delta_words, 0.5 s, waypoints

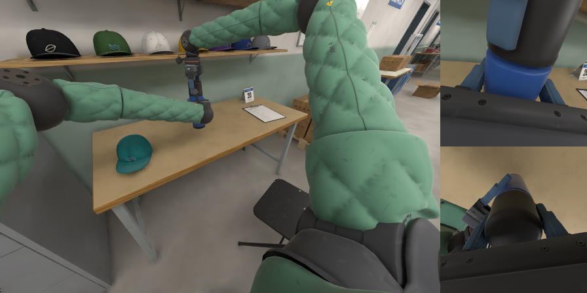R -132 216 815, 0 100 0, 22 0 97, 72. L -137 280 833, -31 0 95, 95 -1 31, 72. Camera 508, 0 59 81, 100 0 0

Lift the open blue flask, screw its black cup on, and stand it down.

R left 1 up 7 cw 2 tipleft 1 open 25 L down 5 near 1 ccw 3 close 10
